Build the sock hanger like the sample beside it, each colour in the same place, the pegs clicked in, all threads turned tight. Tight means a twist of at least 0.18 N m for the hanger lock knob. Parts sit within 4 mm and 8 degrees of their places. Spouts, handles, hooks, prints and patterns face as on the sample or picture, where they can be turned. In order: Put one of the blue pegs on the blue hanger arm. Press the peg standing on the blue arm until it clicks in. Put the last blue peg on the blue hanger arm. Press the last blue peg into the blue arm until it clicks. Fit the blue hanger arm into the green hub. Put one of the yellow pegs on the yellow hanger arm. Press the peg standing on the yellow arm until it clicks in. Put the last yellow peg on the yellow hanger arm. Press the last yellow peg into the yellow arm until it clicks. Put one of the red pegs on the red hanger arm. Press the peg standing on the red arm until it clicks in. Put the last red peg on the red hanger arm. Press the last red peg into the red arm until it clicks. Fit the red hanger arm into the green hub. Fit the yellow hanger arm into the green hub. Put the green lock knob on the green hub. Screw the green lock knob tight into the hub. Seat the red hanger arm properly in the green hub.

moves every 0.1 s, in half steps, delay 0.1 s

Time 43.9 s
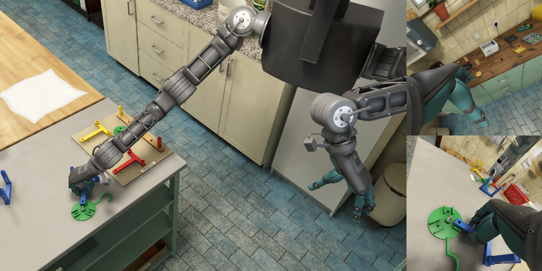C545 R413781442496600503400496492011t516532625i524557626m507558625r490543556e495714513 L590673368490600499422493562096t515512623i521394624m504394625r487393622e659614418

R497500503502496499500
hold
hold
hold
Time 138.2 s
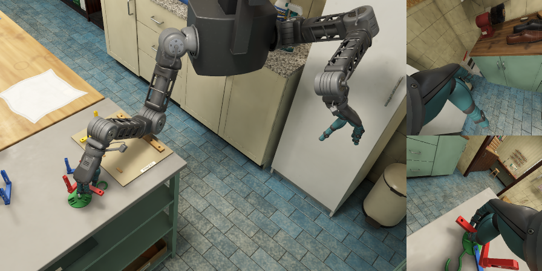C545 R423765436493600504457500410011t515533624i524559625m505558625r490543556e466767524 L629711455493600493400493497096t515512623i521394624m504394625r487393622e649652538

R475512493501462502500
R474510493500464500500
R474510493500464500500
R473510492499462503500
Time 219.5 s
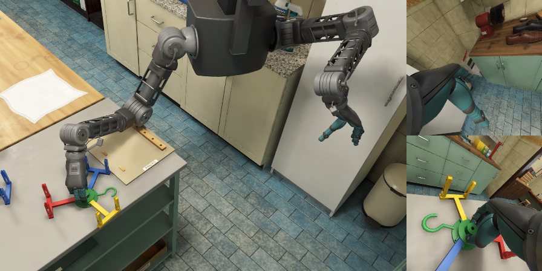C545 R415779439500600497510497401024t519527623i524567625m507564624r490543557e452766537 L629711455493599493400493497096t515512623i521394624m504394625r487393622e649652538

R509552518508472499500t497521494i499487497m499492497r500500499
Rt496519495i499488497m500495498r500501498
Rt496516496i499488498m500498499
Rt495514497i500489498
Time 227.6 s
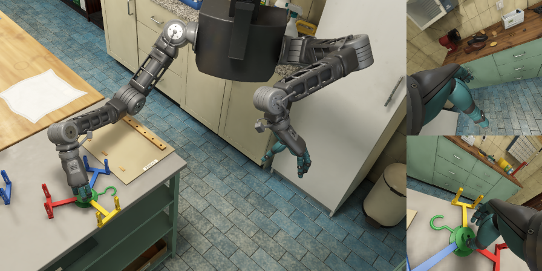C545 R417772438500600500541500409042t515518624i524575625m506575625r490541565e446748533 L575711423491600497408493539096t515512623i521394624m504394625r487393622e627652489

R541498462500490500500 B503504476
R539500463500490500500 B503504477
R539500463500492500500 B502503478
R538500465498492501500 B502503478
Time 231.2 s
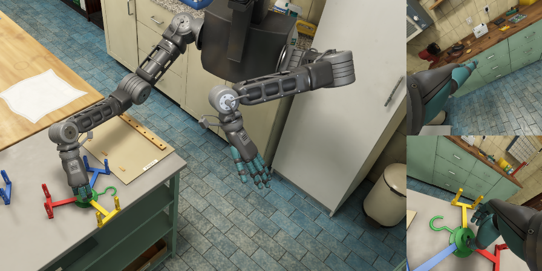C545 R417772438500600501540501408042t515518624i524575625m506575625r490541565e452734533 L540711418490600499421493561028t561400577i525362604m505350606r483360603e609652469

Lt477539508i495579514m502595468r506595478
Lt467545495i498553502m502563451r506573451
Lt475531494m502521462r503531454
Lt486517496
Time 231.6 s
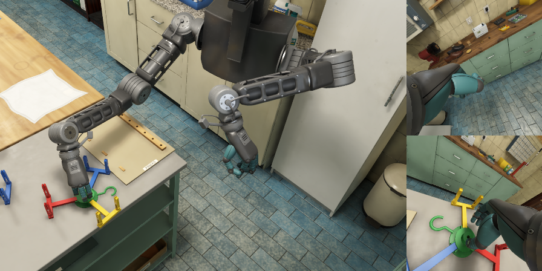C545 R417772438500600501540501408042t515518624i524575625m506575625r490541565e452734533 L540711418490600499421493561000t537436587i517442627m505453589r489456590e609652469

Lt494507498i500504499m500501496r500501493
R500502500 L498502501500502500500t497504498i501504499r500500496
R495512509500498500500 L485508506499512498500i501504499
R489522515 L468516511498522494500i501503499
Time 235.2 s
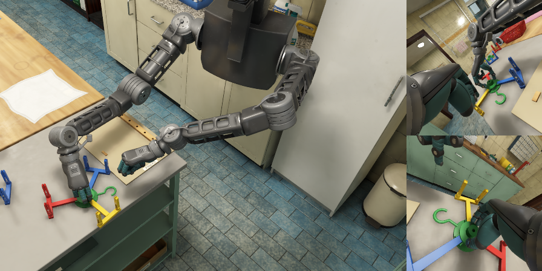C545 R415778440500600501541501409042t515518624i524575625m506575625r490541565e451736534 L452761447464591479587541528000t521456580i518454624m506456575r490460567e574692464

L452556504498516505500
L461556499499508503500
L469548498e469554530
L477536496e476546525
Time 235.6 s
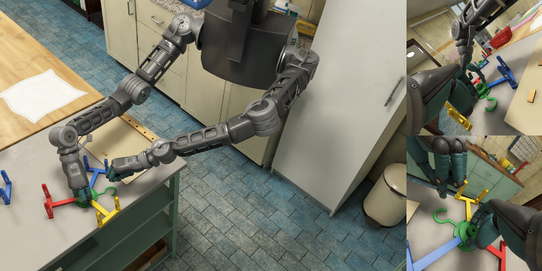C545 R415778440500600501541501409042t515518624i524575625m506575625r490541565e451736534 L441773448459590482589544515000t521456580i518454624m506456575r490460567e564705470

L488522496
hold
hold
hold
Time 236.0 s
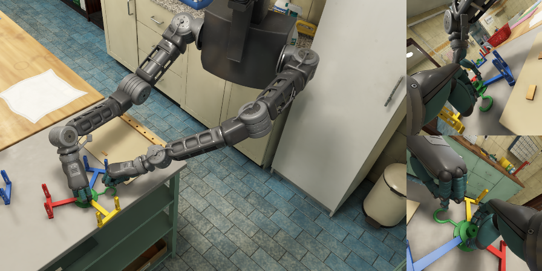C545 R415778440500600501541501409042t515518624i524575625m506575625r490541565e451736534 L438778447459589482589544515000t521456580i518454624m506456575r490460567e561711474

R499502503497500499500 L499510503
R499504503t500505500i500496501m500496501 L499522503
R499506503 L497530503
Rt500505500i500496500m500496500 L495530504
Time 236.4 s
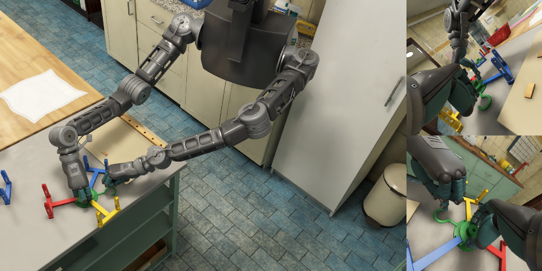C545 R415779440500600499542499409039t515520625i524574625m506574625r490541565e451736535 L438782448459589482589544515000t521456580i518454624m506456575r490460567e560714475

Rt500505500i500494500m500494500 L496526506e496532512
Rt500501500i500498500m500499500 L498518505e499528509
Rt501513497i499492498m500494498r500500499 L499512503e500518506
Rt503527491i498485496m500487495r500500497 L499506503
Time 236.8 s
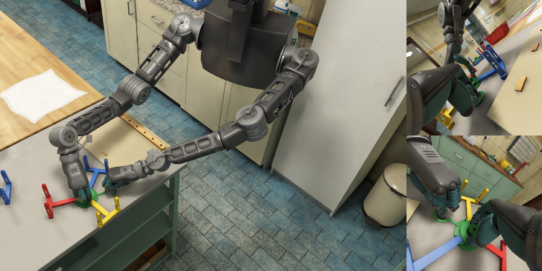C545 R415779440500600499541499409029t515525624i524568626m506569626r490541565e451736535 L437787449459590482589544515000t521456580i518454624m506456575r490460567e560719477

Rt503532488i498483495m499484494 L500506500
R500500500t502521493i498488497m500489496r500500497 L503510501
Rt501516495i498491497m500492497r500500497
Rt501512497i499494499m500494499 Li500498501
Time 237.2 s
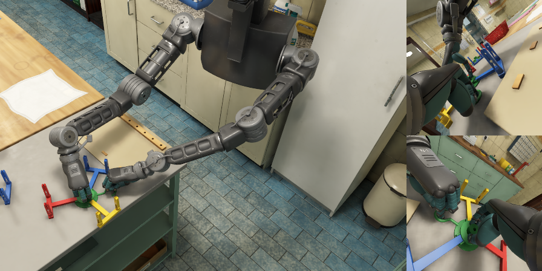C545 R415779440500600499542499409021t515529624i524565625m506566624r490541562e451737535 L437788449459589482589544515000t521456580i518454624m506456575r490460567e560721478

Rt501508498i499496499m500496499r500501497
Rt500505499i500497500m500497500r500501497 Li499498501
Rt500502499i500499499m500499499 Li499498501
Rt500501500i500499500r500501499 L501502502
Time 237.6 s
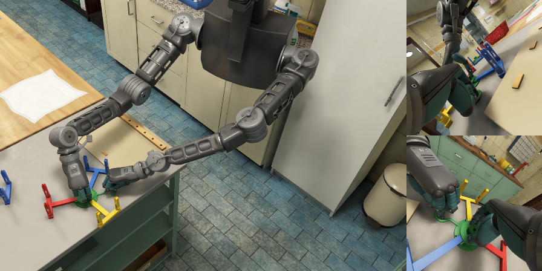C545 R415779440500600499542499409023t515528624i524566625m506567625r490542559e451737535 L437788449459589482589544515000t521456580i518453624m506456575r490460567e560721477

Rt500501500m500499500r500500501 L501498502
Rt500503500m500499500r500500502 L499498503e503508501
Rt500505499i499498500m500498500 L497500503
Rt500504499 L500508504
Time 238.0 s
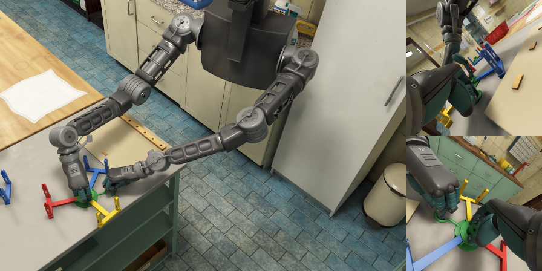C545 R415779440500600499541499409025t515527624i524566626m506567625r490542559e451737535 L437787450459589482589544515000t521456580i517451625m506456575r490460567e560721477

Ri500497499m500497499 L502512504i500501500
Rt500503499 L503512501i500502499
Rt500502500i500498500m500498500r500499501
Ri500499500r500499502 L501512502500500500500
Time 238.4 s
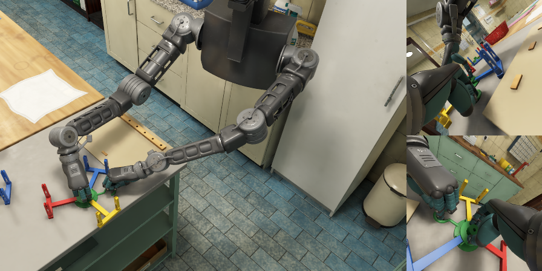C545 R415779440500600499542499409024t515527624i524565625m506567625r490542560e451736535 L437788450458589482588544515000t521456580i517451625m506456575r490460567e561723478

Li500499500
Rt501502500m500499500r500500502
R501504502r500500502
R504516505
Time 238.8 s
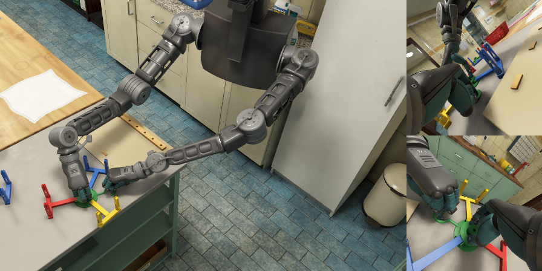C545 R415779440500600499542499409025t515526625i524565626m506567626r490541562e451736535 L437788450458589482588545515000t521456580i517453624m506456575r490460567e561723478

R508530510503500501500t500502500
R509544516r500500501
R511554521504502498500 L506512504i500498501
R512558523504514498500
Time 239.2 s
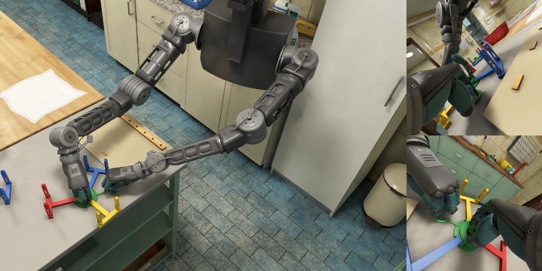C545 R415779440499600499541499409025t515526625i524565625m506566625r490541563e452738535 L436788449458589482588545515000t521456580i518454624m506456575r490460567e561723478

R513558523504530498500 Li499498501
R515558522506538498500t500501500 Li499497501
R515558520506538498500 Li499496501
R515558520506538498500
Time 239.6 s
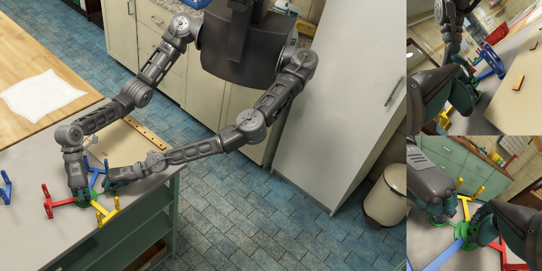C545 R415779440499600498521498402025t513526624i524565625m506567625r490541564e455746540 L436788449458589482588545515000t521456580i518454624m506456575r490460567e561723478

R515558522506538500500t502502500e518542529
R515558520506540500500t503504500i499499500m500497500e511536532 Li499496501
R515560520506540498500t504505500i499498500r500500498
R515560520506540498500t505506499m500497499r500500497
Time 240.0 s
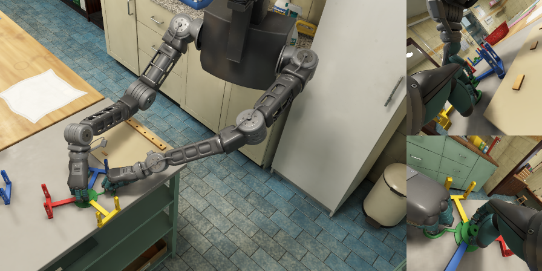C545 R416779440499600498497498400025t510526624i524564625m506567625r490541564e456750543 L436788449458589482588545515000t521456580i517454624m506456575r490460567e561723478

R515558520506540498500e516526519 Li499495502
R515558520506540498500t507505500r500501498e506522521
R515558520507540497500t509506500 Li499495501
R515558520507540497500t510509499i499499500m500495499r500501498
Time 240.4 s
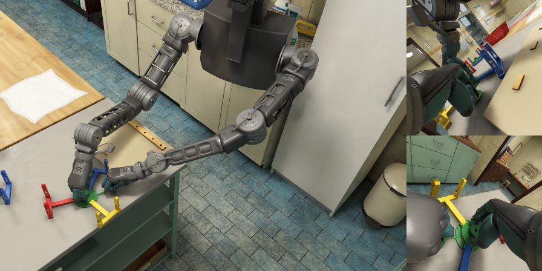C545 R416779440499600497469497405023t505527623i524562624m506568625r490541561e458753546 L436788449458589482588545515000t521456580i517452624m506456575r490460567e561723478

R515558520507540497500r500501497e506512510 Li499497501
R513558521507542497500t512508500e506508509 Li499496501
R513556521507538497500t512508500r500501498 Li499497501
R515556520507524497500t511510499i499498500m500493499r500500498 Li499497501
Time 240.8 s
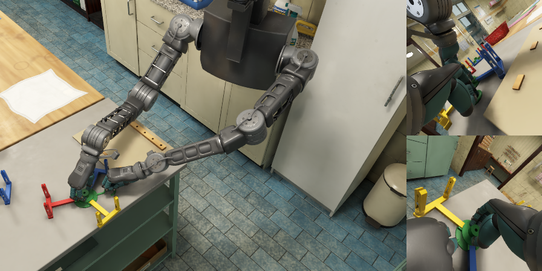C545 R416780439499600497444497417023t505528622i524562624m506568624r490543558e459754545 L436788449458589482588545515000t521456580i517452624m506456575r490460567e561723478

R515556520
R515556520507506495500t513509500m499494500r500500499 Li500498501
R515556520507504495500t513508501i499500501 Li500499501
R513556521507506495500t513506501m499495500
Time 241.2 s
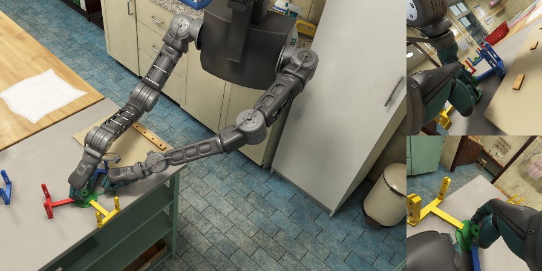C545 R417780439498600497436497423022t502528622i524561624m507568624r490543556e460754544 L436788449458589482588545515000t521456580i517451625m506456575r490460567e561723478

R513556521507518495500t513505501i500501501m499496500r500500501e503508507
R511556521507532495500t514504501i500502501r500499502e497502503 Li499497501
R511554521505540496500t515502501i500503501m500497500r500499503e497498499
R511554521505542496500t516501502i500504502r500499503e500496496
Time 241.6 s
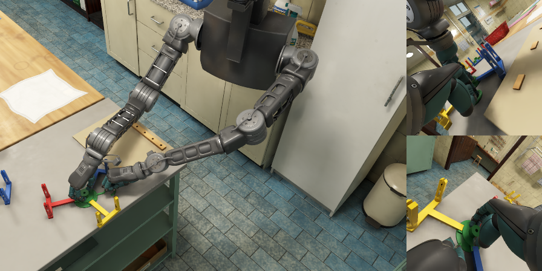C545 R416780439498600497426497432020t499528622i524559624m507567624r490542557e459752543 L436788449458589482588545515000t521456580i517451625m506456575r490460567e561723478

R511554521507542495500r500499503e508496488 Li500499500
R509554522507540495500t515500502i500504501m499497501r500499503e507496486
R509554522507528495500t514500502r500499503e506500493
Li499497501
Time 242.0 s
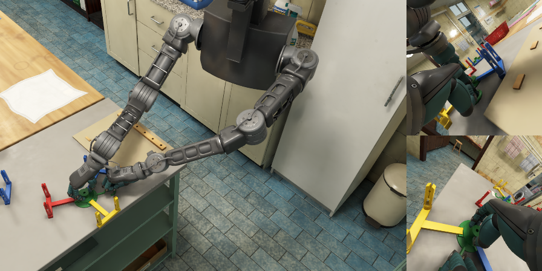C545 R417780438499600497413497452021t502529622i524559624m508569624r490541561e459750540 L436788449458589482588545515000t521456580i517451625m506456575r490460567e561724478

Rt513501502r500500502 Li499496501
Rt512505501i500502501m498494500r500501500 Li499497501
R510554524506502498500t511508500i500500501m498493500r500501497 Li499498500
R507550523506490498500 Li499497501
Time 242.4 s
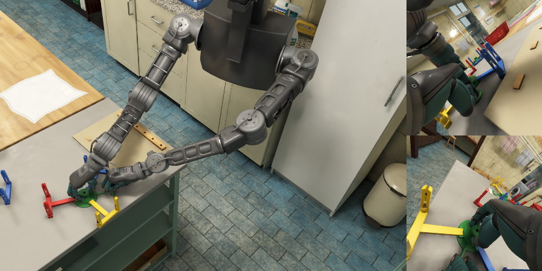C545 R417780438499600498411498455023t505528623i524561624m508569624r490541563e459749539 L436788449458589482588545515000t521456580i517450625m506456575r490460567e561724478

R507546523505478496500t506506500i500499500m499494500r500500499 Li499498500
R504538520505472496500t500502500i500500499m500499500r500500501 Li500502499
R502528516506470498500t496499500i500501500m501502500r500500502 Li500503499
R500516511504470498500t495496499i500503500m501504500r500500502
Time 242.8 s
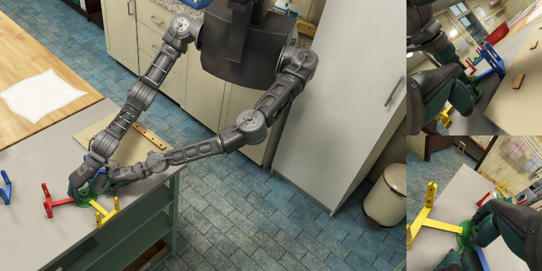C545 R417780439500600499419499441022t512528624i524562624m507569625r490542561e456750543 L437788449458589482588545515000t521456580i517449625m506456575r490460567e561724478

R498502505502470499500t494494499i500505500m501506500 Li501505498
R497494508502480499500i500504500 Li501506498
R497490508499486498500i500503500 Li501508497
R500494504499456498500t501498500i500503500m500499500 Li502509497
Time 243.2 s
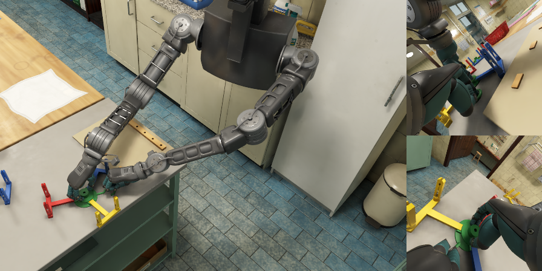C545 R416779440500600500430500429032t506523623i524566624m508574625r490541563e454750544 L437788449458589482588545515000t521456580i517448625m506456575r490460567e561724478

R502502504501418497500 Li502510496
R500506504501400497500t504499501i500504501m499498500r500499502 Li502511496
R499504503498398496500t506499502i500503501 Li502512495
R501504502497400497500t506499502i500503501m499500501r500499503e468448480 Li502512495
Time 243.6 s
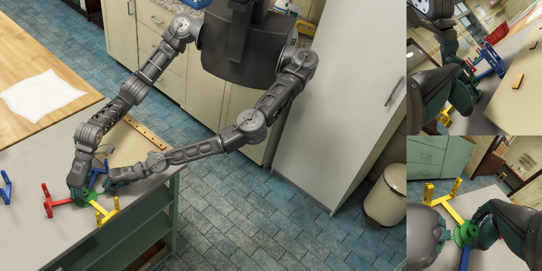C545 R416778440500600501473501404035t508521623i524570625m508573625r490541563e449747547 L437788449458589482588545515000t521456580i517450625m506456575r490460567e561723478

R501502502498402496500t505502501i500499501m499499501 Li502512495
R499502503498432496500t503506500i500495500m499496500 Li502509496
R504504500499470498500m499495500 Li502510496
Ri500497499m500498499 Li502510496
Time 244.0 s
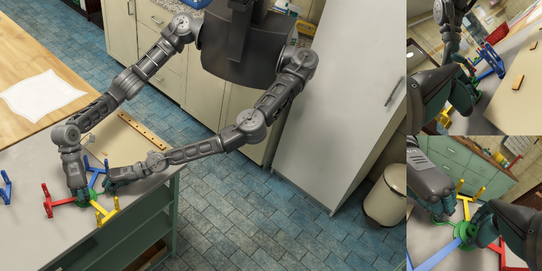C545 R415778440500600500538500407031t514524625i524569626m506571625r490540566e445735540 L436788449458589482588545515000t521456580i517452624m506456575r490460567e561723478

R504506505500500500500t502512497i499494498m500494498r500500498
Rt502521493i499490497m500490496r500500497 Li502512495
Rt502523493i499489498m499490497 Li502513494
R503502501t502518495i499490498r500500497 Li501514493
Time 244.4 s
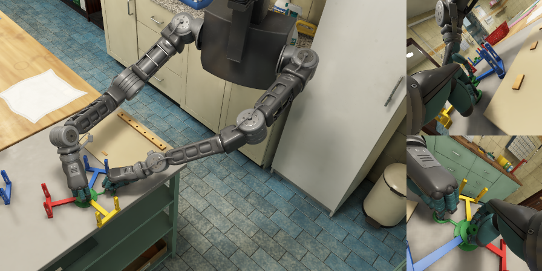C545 R415779440500600500539500408023t515529624i523566625m506567624r490540564e445735540 L437787449458589482588545515000t521456580i519453624m506456575r490460567e561723478

Rt502516495m500492498r500500497 Li500512494
Rt501512496i499494498m500495498
Rt501508498i499496499m500497499r500501497 Li502510495
Rt501506499i499497499m500498499
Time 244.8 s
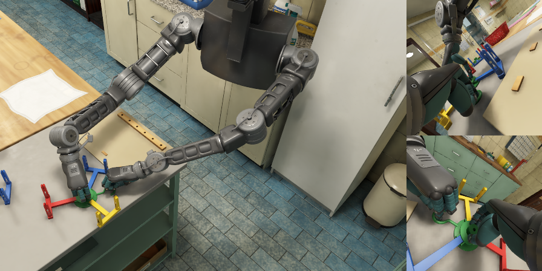C545 R415779440500600500539500408023t515529624i524565625m506567624r490540561e445735540 L436787450458589482588545515000t521456580i518455623m506456575r490460567e561723478

R505514507t501512497i499494498m500495498r500501497
R506528510t502518494i499491497m500492497
R507542517t502520494r500501498
R509554522t503522492i498489497m500491497
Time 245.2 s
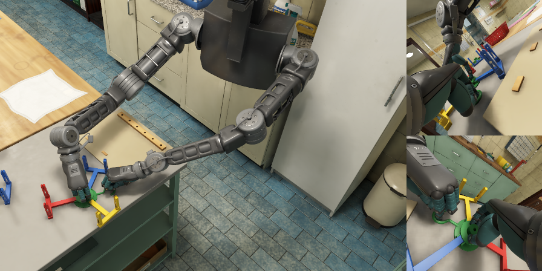C545 R415780440500600499538499408022t515529624i524565624m506567624r490542557e445736541 L436787450457589482588545515000t521456580i518457623m506456575r490460567e561723478

R512558525504510500500t503527490i498487496m500488496r500501499
R514558524506526500500t504530488i498485495m500487495r500501499
R513560523506536500500t505531488m499486495
R515560522506540500500t506529489i497486496m499486495
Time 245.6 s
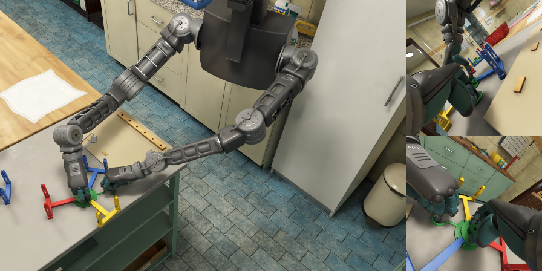C545 R415780441499600498524498403021t511530623i525564624m506567624r490543556e445741546 L435787450457589482588545515000t521456580i518458622m506456575r490460567e561723478

R515560522506540500500t507527490
R515560522506540498500t508525491i497489497m500487496
R513560521506540498500t510522493i498491498m500489497
R513558521506540500500t511519495i498493499
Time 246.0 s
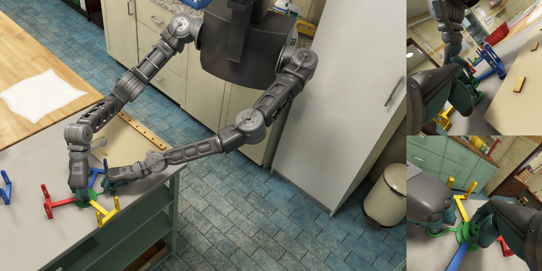C545 R416780440499600497499497400019t505531622i524562623m506568624r490543556e445745549 L436787450457589483588545515000t521456580i518458622m506456575r490460567e561723478

R513558521508542499500t512517496i498495499m499490498
R511558521507542497500t514515497i499497499m499491498
R511558521507542497500t515513498i499499500m499492499
R511558521509542496500t517512499
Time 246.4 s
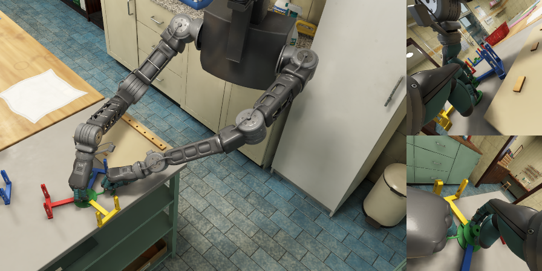C545 R417780440499600496472496404017t498531621i523558623m508569623r490543556e448749551 L436787450457589483588545515000t521456580i518458622m506456575r490460567e561723478

R511556521509530496500t518513498
R510556524509516496500t519514498
hold
Rt518515498i500500501m498490499
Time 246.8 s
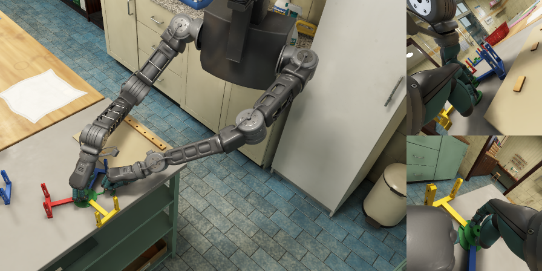C545 R418780439499600496458496410017t497531620i523557622m508569623r490543556e450751551 L436787449457589482588545515000t521456580i518458622m506456575r490460567e561723478

Rt516514498m498491499
R506556526509492496500t507506500i500499500m499496500
R502556527509478496500t499500500m500499500
R501556528509468496500i500499500
R501556528507464497500
